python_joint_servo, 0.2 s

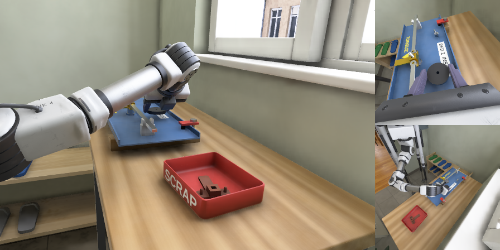R joints 39 71 -70 91 -64 84 -59, 731 193 34, -28 73 -62, 94 35 0, 53. Torso joints 541. Camera 789 -559 213, 4 96 -29, 100 -3 5
arm.servo_j([0.683, 1.246, -1.220, 1.594, -1.112, 1.467, -1.038])
arm.gripper.move(0.053)
torso.move(0.541)

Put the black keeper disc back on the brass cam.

arm.servo_j([0.690, 1.290, -1.183, 1.686, -1.078, 1.454, -0.931])
arm.gripper.move(0.043)
